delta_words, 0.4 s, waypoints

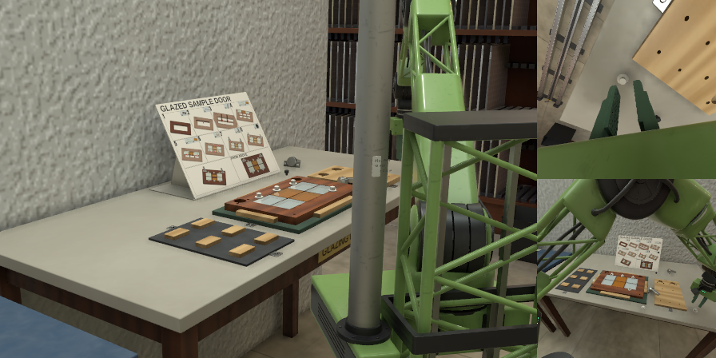R 446 448 2004, -1 100 0, -97 -1 -26, 23. Base. Camera 497, 0 25 97, 100 0 0

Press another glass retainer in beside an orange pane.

R right 6 down 5 away 8 tipaway 0 B500500500
